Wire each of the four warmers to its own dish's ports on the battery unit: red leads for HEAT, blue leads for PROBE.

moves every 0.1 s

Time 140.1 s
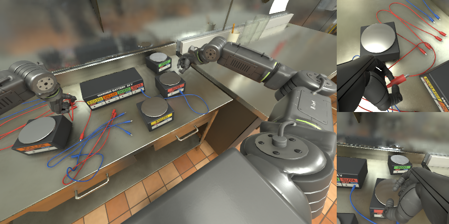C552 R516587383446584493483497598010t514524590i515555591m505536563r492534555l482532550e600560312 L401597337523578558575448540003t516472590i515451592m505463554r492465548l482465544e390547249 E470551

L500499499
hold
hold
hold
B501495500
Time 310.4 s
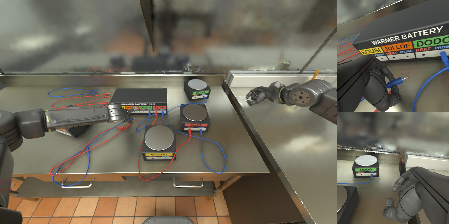C545 R592590354450584521535497594008t515524590i515554592m506536562r492534555l482533550e629554250 L450631361527596512554495416002t514473590i516454591m505463555r492466550l482467545e397560289 E500545

L493469495509498491500e482493482
L489451492515497486500e471490469
L486438490519497482500t501496498r500499499l500499499e466487460
L485430489519497479500t501495498i501504498m500499499
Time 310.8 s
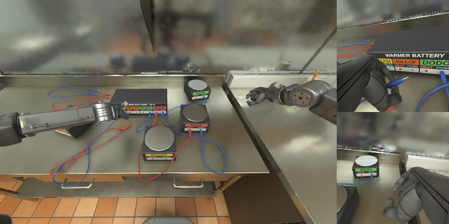C545 R592590354450584521535497594008t515524590i515554592m506536562r492534555l482533550e629554250 L447616359540588527557500418002t514473590i516454591m505463555r492465549l482467545e389557281 E500545

L485426489518498476500t501494498i501505498r499499498l500499499
L485425489516499475500t501493498i501506497m500499499l500499499
L485425489515500474500t501492497i501507496m500500499l500499499
L485425489513500474500r500499499l500499499
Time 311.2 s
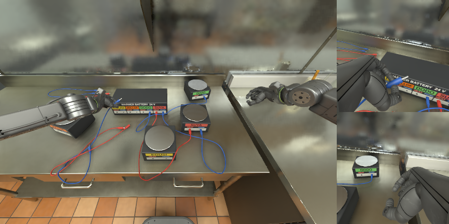C545 R592590354450584521535497594008t515524590i515554592m506536562r492534555l482533550e629554250 L443592357560568541558498418001t514472590i516454591m505462553r491464548l482465544e380554266 E500545

L486424489512499473500
L486424490511498473500l500500499
L486424490510497473500
L487424490509496473500
